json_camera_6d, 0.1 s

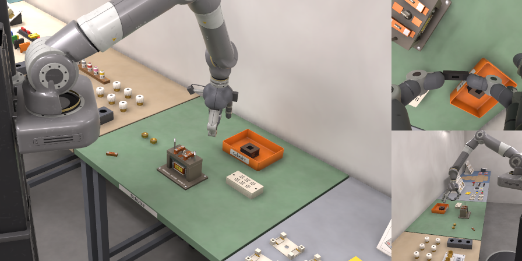R 66 -10 1896, -5 81 59, 22 -56 80, 31, tips 0 -30 158, 30 95 176, 0 25 160, -30 96 175. Base. Camera 1123, 4 -85 -52
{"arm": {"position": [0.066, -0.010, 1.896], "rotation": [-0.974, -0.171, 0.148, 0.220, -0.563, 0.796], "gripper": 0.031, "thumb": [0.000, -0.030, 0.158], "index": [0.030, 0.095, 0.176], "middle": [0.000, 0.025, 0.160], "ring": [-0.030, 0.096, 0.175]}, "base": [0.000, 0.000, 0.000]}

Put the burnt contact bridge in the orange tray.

{"arm": {"position": [0.116, -0.016, 1.931], "rotation": [-0.996, 0.011, -0.087, -0.074, -0.635, 0.769], "gripper": 0.017, "thumb": [0.000, -0.024, 0.156], "index": [0.030, 0.094, 0.176], "middle": [0.000, 0.016, 0.156], "ring": [-0.030, 0.095, 0.176]}, "base": [0.000, 0.000, 0.000]}
